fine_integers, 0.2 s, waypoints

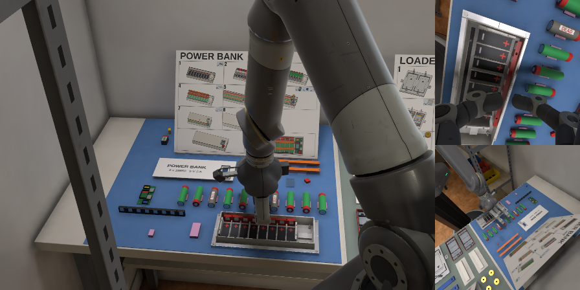R 524 -134 52, 14 -10 -98, 83 -53 18, 11, tips 0 -18 158, 30 114 166, 0 16 160, -30 114 165. Base. Camera -150 449 860, 67 -47 -57, -60 -79 -5
52359,-13433,5167,26171,14285,1189,1127,0,-1831,15846,3034,11365,16568,0,1625,16043,-3034,11398,16534,0,0,0

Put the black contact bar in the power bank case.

55480,-10804,5353,22937,19672,1493,1217,0,-1797,15847,3034,12365,15768,0,1676,16041,-3034,12398,15834,-56,0,-1
